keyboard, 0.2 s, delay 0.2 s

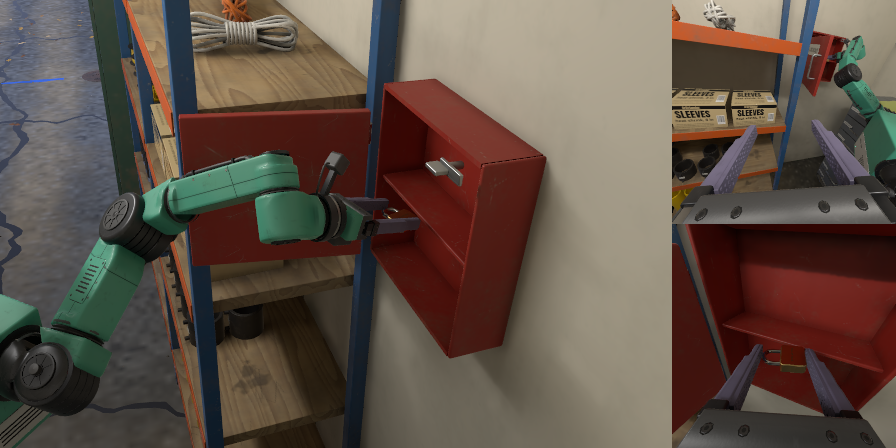R 117 524 870, 75 30 60, 62 0 -78, 61. L -725 573 1119, 97 24 4, 10 -23 -97, 80. Camera 2009, 2 53 85, 100 -4 0

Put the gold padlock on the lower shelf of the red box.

R> d2 f41 w1 e2 x10 L> d1
